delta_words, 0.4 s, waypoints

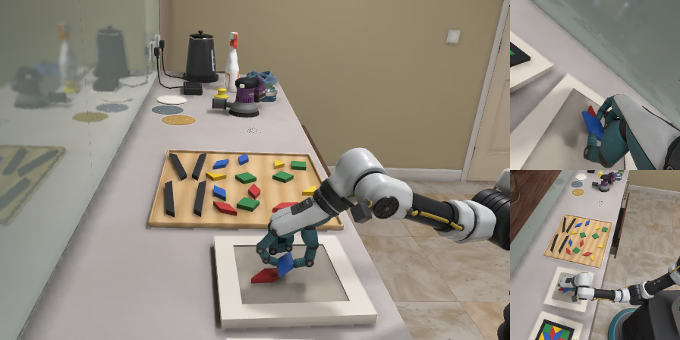R 84 505 761, -8 100 1, -100 -8 -5, 15, tips 17 26 107, 18 67 108, 6 45 63, -10 43 56, -22 42 51. Base. Camera 548, 2 38 92, 100 -6 0

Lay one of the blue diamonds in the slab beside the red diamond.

R left 3 down 8 near 20 ccw 3 close 15t500503498i501495498m500500500r500500500l500500500 B500500500
